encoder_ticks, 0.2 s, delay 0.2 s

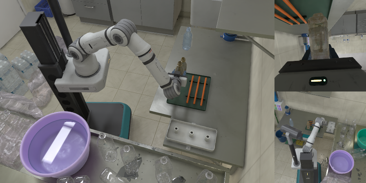R joints 27 51 93 -112 -81 35, 634 -66 917, 24 91 -34, -97 26 -1, 50. Torso joints 478. Camera 526 -988 1892, -10 62 -78, 99 7 -8
2359,2629,3103,779,1127,2450,50,478

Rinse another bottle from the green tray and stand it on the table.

2477,2495,3193,781,1125,2471,46,478
